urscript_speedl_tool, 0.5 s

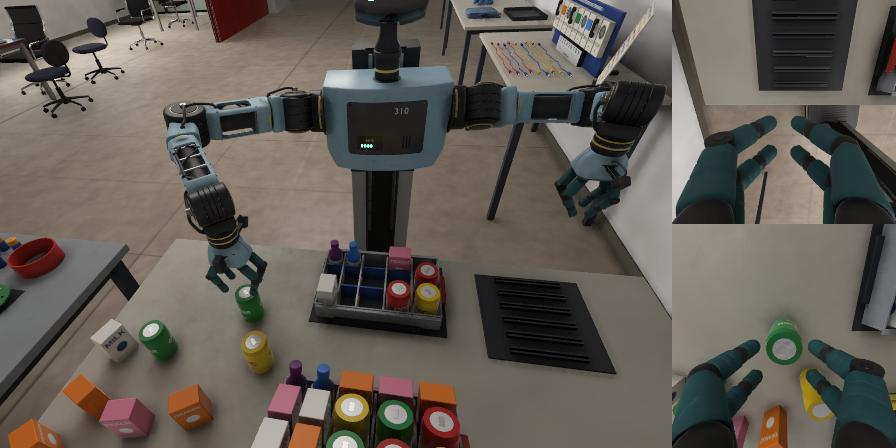R -247 579 483, 0 100 0, 98 0 -17, 49, tips 19 -32 131, 19 33 131, -19 33 131, -19 -32 131. L 485 473 566, 0 100 0, -98 0 18, 14, tips 18 15 131, 19 -15 131, -19 -16 131, -19 15 131. Base. Camera 703, -4 66 75, 100 6 0

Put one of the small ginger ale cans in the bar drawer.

speedl(in_tool([0.001, 0.000, 0.068, 0.00, 0.00, 0.00]), a=5) # right
rq_move(143) # right
set_thumb([0.000, 0.000, 0.000]) # right
set_index([0.000, 0.000, 0.000]) # right
set_middle([0.000, 0.000, 0.000]) # right
set_ring([0.000, 0.000, 0.000]) # right
speedl(in_tool([0.000, 0.000, 0.000, 0.00, 0.00, 0.00]), a=5) # left
rq_move(223) # left
set_thumb([0.000, 0.000, 0.000]) # left
set_index([0.000, 0.000, 0.000]) # left
set_middle([0.000, 0.000, 0.000]) # left
set_ring([0.000, 0.000, 0.000]) # left
set_base([0.000, 0.000, 0.000])
